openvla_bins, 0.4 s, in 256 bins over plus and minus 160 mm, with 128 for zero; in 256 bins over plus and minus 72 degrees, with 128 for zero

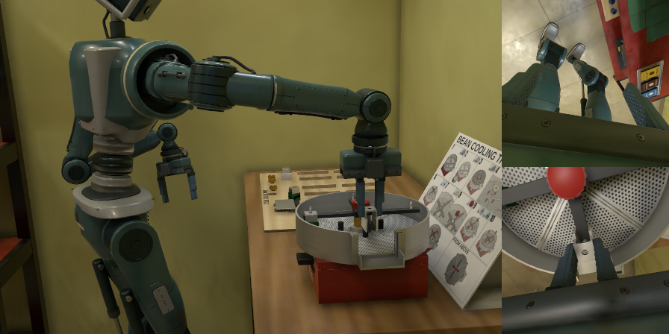R 236 85 1123, 5 97 25, 100 -5 2, 23. L -226 96 1793, 17 98 3, 82 -13 -56, 110. Base. Camera 549, -5 -97 -24

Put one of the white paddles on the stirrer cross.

128 135 130 128 128 128 25 128 128 128 128 128 128 255 128 128 128
